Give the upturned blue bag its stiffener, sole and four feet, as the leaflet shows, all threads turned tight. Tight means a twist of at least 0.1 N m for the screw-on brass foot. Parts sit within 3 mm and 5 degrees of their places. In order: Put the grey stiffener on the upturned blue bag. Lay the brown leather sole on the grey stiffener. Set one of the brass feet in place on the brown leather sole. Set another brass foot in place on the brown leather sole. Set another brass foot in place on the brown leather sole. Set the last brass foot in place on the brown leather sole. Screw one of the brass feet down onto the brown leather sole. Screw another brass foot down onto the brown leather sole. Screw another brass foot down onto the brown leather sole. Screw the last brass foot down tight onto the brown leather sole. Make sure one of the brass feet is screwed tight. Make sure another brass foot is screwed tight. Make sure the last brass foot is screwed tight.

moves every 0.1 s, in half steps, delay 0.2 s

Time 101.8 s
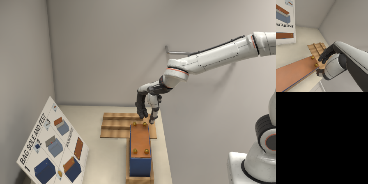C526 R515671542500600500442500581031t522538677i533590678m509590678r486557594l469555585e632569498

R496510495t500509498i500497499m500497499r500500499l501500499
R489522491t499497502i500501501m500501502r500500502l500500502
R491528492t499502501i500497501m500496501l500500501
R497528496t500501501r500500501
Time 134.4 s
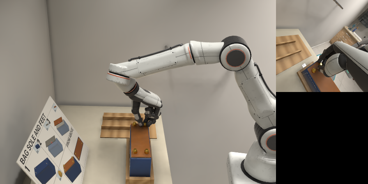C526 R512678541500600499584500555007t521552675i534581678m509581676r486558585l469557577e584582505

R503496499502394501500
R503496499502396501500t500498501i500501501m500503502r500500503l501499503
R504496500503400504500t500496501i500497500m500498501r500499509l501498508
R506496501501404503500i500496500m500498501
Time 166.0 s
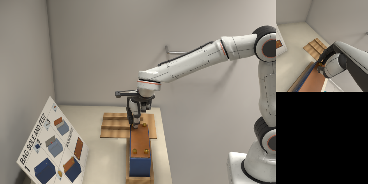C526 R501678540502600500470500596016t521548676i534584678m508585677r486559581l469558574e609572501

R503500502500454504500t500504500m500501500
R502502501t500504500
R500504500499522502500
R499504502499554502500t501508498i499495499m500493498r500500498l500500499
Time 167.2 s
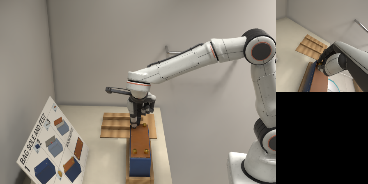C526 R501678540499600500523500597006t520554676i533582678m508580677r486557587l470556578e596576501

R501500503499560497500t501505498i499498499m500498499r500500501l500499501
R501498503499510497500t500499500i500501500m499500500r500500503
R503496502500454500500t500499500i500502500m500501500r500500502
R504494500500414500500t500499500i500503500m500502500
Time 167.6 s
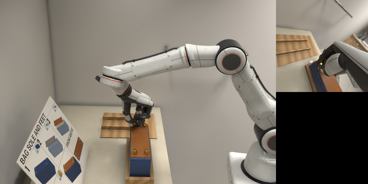C526 R501678540500600500577500564006t520554676i534582677m509581677r486557584l470557576e578586504

R504494500502398501500t500499499i500503500m500503499
R503496499502398501500t500499499m500503499
R504496497502398501500t500499499i500500501m500502500
R504494500502402501500i500499500
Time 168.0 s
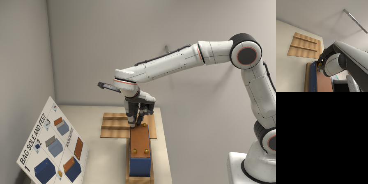C526 R501678541500600500535500594012t520550676i534585677m508583677r486557586l470556578e591578501

R506496501501406503500t501501501i500498500m501499501r500500507l500499507
R505496503501418503500i500495500m501497501
R503496502499426502500m501496501
R503498502499444502500t501503500i499496500m500501500
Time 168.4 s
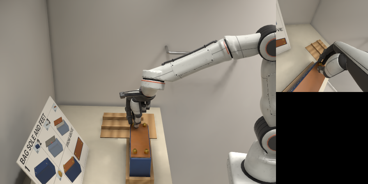C526 R502678540501600500461501592014t520550676i534585678m508584677r486557588l470556579e612571501

R502502501500472504500t500504501i499501500
R502504501499506502500t500504500
R500504500499542502500t501507497i499494498m500493498r500500499l501500499
R499504502499566502500t503515494i498487496m499487496r500500496l501501496
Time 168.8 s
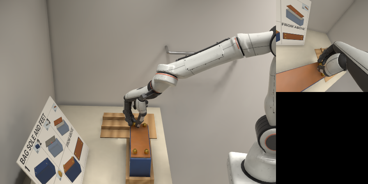C526 R502678540500600500427500568010t521552677i534583679m509584678r486557593l469555584e621570501

R497504501500580500500t504524490i497483494m499484494
R497502501500594500500r500500496l501501496
R497502501500600500500t504525490i497486495m499489495r500500496l501501496
R499502502500604500500r500500496
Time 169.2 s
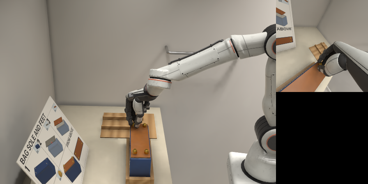C526 R502679540500600499461500592006t520553676i534581678m509580677r486557590l470556581e613571501

R499502502499606497500r500501496l500501497
R498504503499608497500r500501496l500501497
R498504503498606499500t504522492i497487495m500491496
R501502503498576499500t502510497i499494498m500496498r500499500l501500500
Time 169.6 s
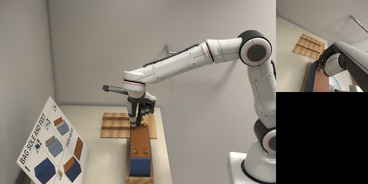C526 R501678540499600500535500594005t520554675i534581678m508579677r486557586l470557577e592578501

R501498503t501500500i500501500m500501500r500499502l500499502
R503496502499476497500t500499500
R503496502501428498500t500499500i500502500m500502500l500500501
R503494499500404500500t500499500i500502500m500502500
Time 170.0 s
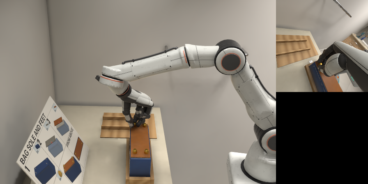C526 R501678541500600500577500564006t520553676i534581678m508580677r487557584l470557576e578586504

R504494497500398500500t500499499i500503500m500503500
R504496500502396501500t500499499m500503500
R504496500501398503500t500499499m500502500
R504496500501402503500t501499501i500498500m501500501r499500509l501498508
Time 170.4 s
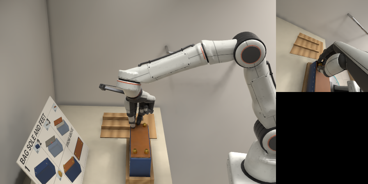C526 R501678541501600500524500597012t520550676i534584678m508582677r487557585l469557577e594577501

R504496500501414503500t501501501i500495500m501497501
R504496500499424502500i500495500
R503498502499434502500t501504501i500494500m501499500
R503502502500462504500t501504500i499499499
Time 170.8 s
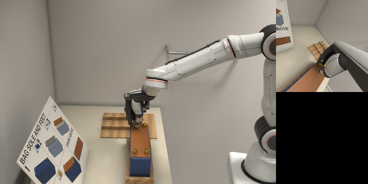C526 R502678541501600500452500588013t521549676i534583678m508583678r486556592l470555583e614571501

R502504501500492504500t501500500i499498499m500499499
R502504501499530502500t501509497i498494498m499494498r500501498l500500498
R500504500497558501500t502518493i498488496m499489495r500500496l501500496
R498502499500574500500t503526490i497484495m499486494r500500496
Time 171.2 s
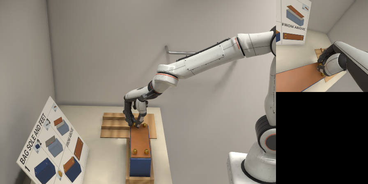C526 R502678541500600501428500569010t521551677i534582678m509583678r486557594l470555585e621570501

R497502501500588500500i497486495r500500496l501501496
R497502501500596500500r500500496l501501496
R499502502500604500500r500500496
R499502502498606499500r500501496l501501497
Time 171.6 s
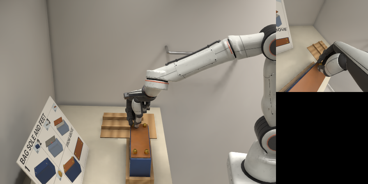C526 R502679540499600500470500595005t520553676i534579678m508580677r486557590l470556581e611571501

R499504502499604497500r500501496l500501497
R498504503499608497500
R499504502498592499500r500501496l500501497
R502504501498552499500
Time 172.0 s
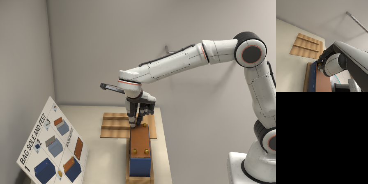C526 R501678541499600500545500589005t520553676i534579678m508580677r486557585l470557577e589579501

R503504499498516499500
Rr499502498l500501498
hold
hold
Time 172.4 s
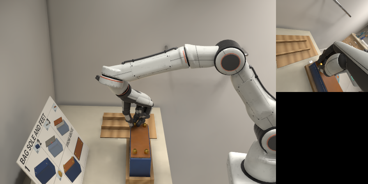C526 R501678541500600501578500563005t520553676i534579678m508580677r486558581l470558574e578587504

R502500501t502515495i498492497m500493497
R502498501500494500500t500503499i500499499m500499499r500499501l500500501
R503496499500458500500t500499500i500501500m500501500
R503494499500416500500t500499500i500501500m500501500
R505494498500398500500t500499500i500502500m500502500
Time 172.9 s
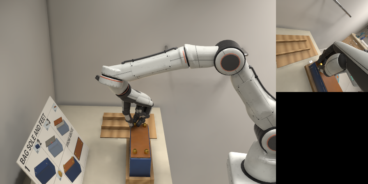C526 R501678541500600500576500565006t520553676i534580678m508581678r486559580l469559572e578586504

R504494500502398501500t500498500i500502500m500503500
R503496499502398501500t500497500i499503500m500503500
R505496498502402501500
R505496498501404503500t501503501i499495500m501497501r500498513l502496511
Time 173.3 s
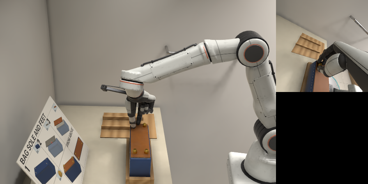C526 R501678541501600499527500596011t520550676i534582678m508582678r486559581l468559573e596576501

R506496501501416503500
R505498503499424502500t501505500i500496499m500495500
R503500502499440502500t501506500i500500499m500501499l500500503
R502502501500470504500t501509498i499493498m500495498r500501499l500501500
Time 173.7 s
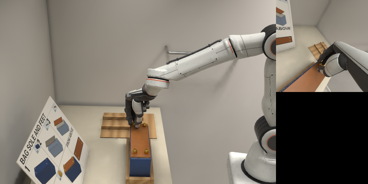C526 R502678541501600500449500586011t521550677i534582679m509583679r486556591l470555582e615570501

R502504501498504503500t502519493i498487496m500491496r500500496l500501497
R499504502499540502500t502527489i497482494m499485494l501501496
R500504500500564500500r500500496
R500504500500578500500i496486495m499487494r500500496l501501496
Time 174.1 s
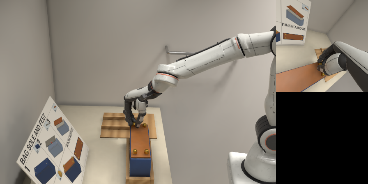C526 R502678540500600500429500570007t522553677i534581679m509581678r486557592l470556583e620570501

R499504502500592500500r500500496
R499504502500600500500r500501496l501501497
R499504502498602499500r500501496l500501497
R498506503499604497500
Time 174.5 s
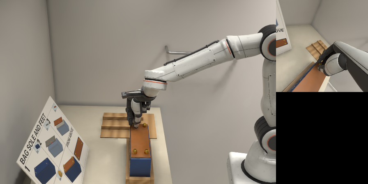C526 R502678540499600500476500597004t521554676i534579678m509580678r486557587l470557578e609572500

R500506504499606497500r500501496l500501497
R501506503498608499500t504524491m499488494
R503506504498582499500t502512496i498494498m500494497r500500499l500500499
R503502502499538497500t500499500i500501500m501500500r500499502l500499502
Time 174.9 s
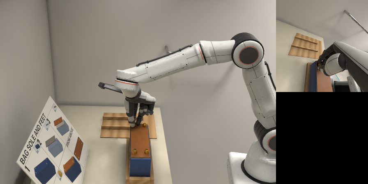C526 R501678540499600500541500591004t520554676i534579678m509580678r486558584l470558575e587580502

R503500502499482497500m500501500
R504498500501432498500t500499500i500502500m500502500
R504496500500404500500t500499500i500502500m500503500
R504496497500396500500t500498500i500503500m500504500
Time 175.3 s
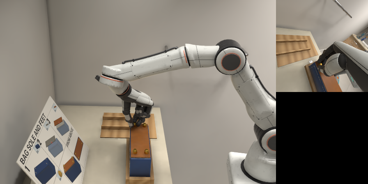C526 R501678541500600500572500569008t520551677i534580678m509581678r486557583l469557576e579585504

R503496499502396501500t500496499i500506499m500505500r500499503l500500502
R504496500502400501500i499504500m500502500r500500506l501498504
R504496500501402503500t501501500i499498500m500499500r499500509l501498508
R504496500501410503500t501504501m500495500
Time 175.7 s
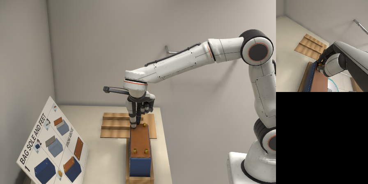C526 R501678541501600500506500600014t520549676i534584678m509585678r486557584l469557576e599575501

R506498501501422503500t501504501i500494500m500495500
R505498503499430502500t500504500i500494500m500495500
R503500502498458503500t500505500i500499500m500501500
R502504501500490504500t500509497i499494498m500497498r500500499l500500499
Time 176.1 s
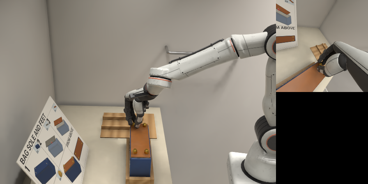C526 R502678540502600500447501585012t521550677i533583678m509584678r486557593l470555584e617570501

R502504501499526502500t502519493i498490495m500492496r500500496l500501497
R499504502499556502500t503526489i497485494m499487494l501501496
R497502501500574500500r500500496l501501496
R497502501500588500500m499487494r500500496l501501496
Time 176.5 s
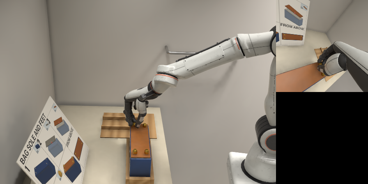C526 R502678540500600500433500574007t521553676i534581679m509582678r486557592l470556583e620570501

R496502503500596500500t504524491i497486495r500501496
R498502503500600500500m500488495r500501496l501501497
R498502503500604500500r500501496l500501497
R498504503499604497500
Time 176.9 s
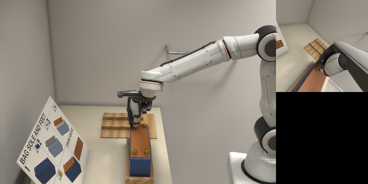C526 R502679540499600500487500599005t521554676i534580678m508581677r486557587l470557578e606573500

R498504503499608497500r500501496l500501497
R501504503498598499500t503517495i498492497m500493497r500501498
R502502501498556499500t501504499i499498499m500498499r500500501l500500501
R502498501498504499500t500499500i500501500m500501500
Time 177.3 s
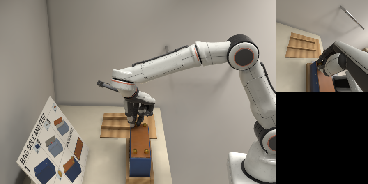C526 R501678540500600501560500580004t520554676i534579678m508580677r486558583l469558575e584582502

R504496500498450499500t500499500i500502500m500501500
R504496500501412498500t500499500i500502500m500502500
R503494499502400501500t500499500i500502500m500503500
R503496499502398501500t500498499i500503500m500504500
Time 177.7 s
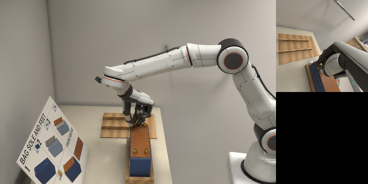C526 R501678541500600499565500576009t521551676i535581678m508582677r486558584l469558576e582584503

R505496498502400501500i500502500
R504496500502400501500t500498499m500500499
R504494500501406503500t501502501i499495500m501496501r500499510l501497509
R503496502501418503500t501502501
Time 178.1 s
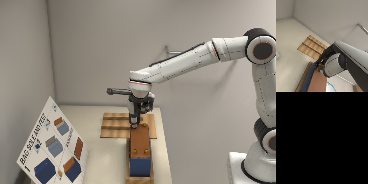C526 R501678541501600500495500600014t521549676i535584678m508586677r486558584l469558576e603574501

R503498502499428502500i499495500
R503500502499446502500t500504500i500500499m500501499
R503502502498474503500t499500500i500498499m500498499
R502504501498510503500t501509497i499493498m499494498r500500498l500501499
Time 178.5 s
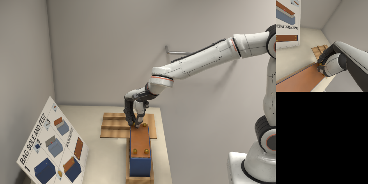C526 R502678540502600500436501577010t522550677i534581679m509583679r486557593l470555584e618570501

R499504502499546502500t501518493i497488496m499489496r500500496l501500496
R500502500499568502500t503526490i497485495m499486494r500500496l501501496
R500502500500582500500r500500496l501501496
R499502502500592500500r500500496l501501496
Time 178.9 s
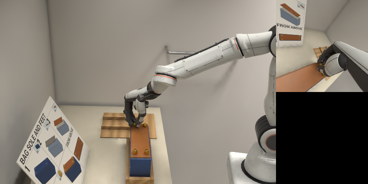C526 R502679540500600500438500578007t521552676i534579678m508581678r486557592l470556583e618570501

R497502501501598498500r500500496
R497502501501604498500r500501496l500501497
R499504502498604499500r500501496l500501497
R498504503498608499500
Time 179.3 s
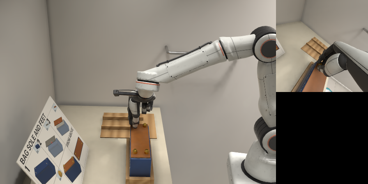C526 R501678540499600500499500600005t521553676i534578678m509580678r486557587l470557578e603574500

R501504503498606499500i497489496r499501496l500501497
R499504502498574499500
R502504501498530499500
Rr500502498l500501498
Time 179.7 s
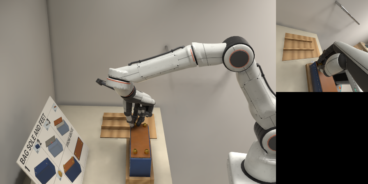C526 R501678541499600501569500572004t521553676i534577678m508580678r486558583l470558575e581584503

hold
Rt503521492i497490496m500490495
R502502501t501509497i499496498m500496498r500500501l500500501
R502498501500500500500t500499500i500501500m500501500r500499501l500499501
R502496501501466498500t500499500i500501500
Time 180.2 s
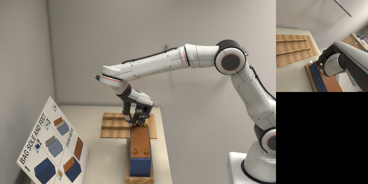C526 R501678541500600500577500563005t521553676i534578678m509581678r486560579l469559572e578586504

R503496499501424498500t500499500i500502500m500501500
R504494497502402501500t500499500i500502500m500502500
R504494500502398501500t500497500i500503500m500504500
R504496500502396501500
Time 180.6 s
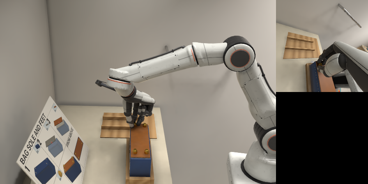C526 R501678541501600500549500587009t521551676i535580678m509582678r486559581l468559573e584582502

R504496500501400503500m500502500
R504496500501404503500t500501500i499498500m500498500r500498513l502497512
R504496500501412503500t500503501i499495500m500496500
R504496500499422502500m500496500
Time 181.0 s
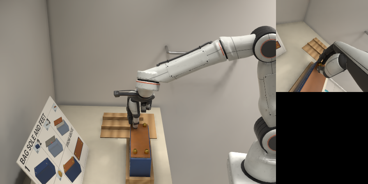C526 R501678541501600500484500599015t521548676i535583678m509586678r486559581l468559573e606573501

R503498502499438502500t500504500i499500500m500495500
R503502504501464503500t500505500m500501500
R503504502499496502500t500506498i499495498m500498499l500500499
R502504501499534502500t501516495i498489497m500494497r500501497l500500497
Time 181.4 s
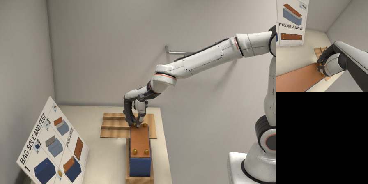C526 R502678540501600500428500570009t522551677i534581678m508581678r486557593l470555585e619570501

R499504502499560502500t502524490i497483494m500488494r500500496l501500496
R499502502499576502500t503525490m500487494r500500496
R499502502500590500500t503525490r500500496l501501496
R497502501500598500500r500500496
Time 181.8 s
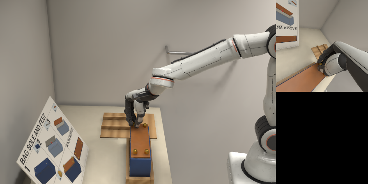C526 R502678540500600500450500586005t521554676i534579678m509581677r486557590l470556582e617570501

R496504503500602500500r500500496l501501496
R498504503498602499500r500501496l500501497
R498504503499606497500
R498504503499608497500t504525491r499501496l500501497
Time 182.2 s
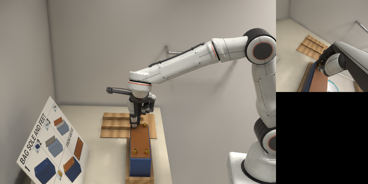C526 R501678540499600500520500598005t520554676i534578678m509581677r486557586l471557577e599575500

R501504503498588499500t502514495i498492497m499493497r500500499l500500499
R501502503498546499500t500501500i500499500m500499500r500499501l501499501
R502498501498492499500t500499500i500501500m500501500l501499502
R503496499500440500500t500499500i500502500m500502500r500500502
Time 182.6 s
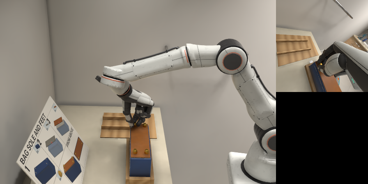C526 R501678541500600500577500564005t520553676i534578678m509581677r486558583l470558575e579586504

R503496499501408498500t500499500i500502500m500502500
R504496497503396499500t500498500i500503500m500503500
R504496500502396501500i500503500m501503500
R505496498501402503500t500498499i500502500
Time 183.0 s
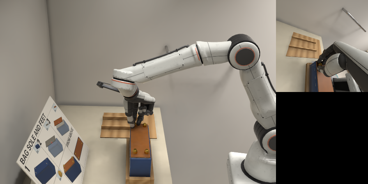C526 R501678541501600500538500593011t521550676i535581678m509584678r487557585l470557577e587580502

R504496500501404503500m500500499
R504496500501410503500t501504501i499494500m499496501r499500509l500499508
R505496503501418503500t501502501m499496501
R505498503499426502500t501503501i499494500m500496501
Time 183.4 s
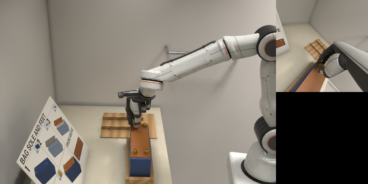C526 R501678540501600500465500594015t521549676i534583678m510586677r487557585l470557577e609572501

R503500502499452502500i499497499m500499499
R503504504t500512496i498492497m500495497r500500498l500500498
R502506501499518502500t501522492i497488495m499491495r500500496l501500496
R500504500499552502500t502528489i497485494m499488495r500500496
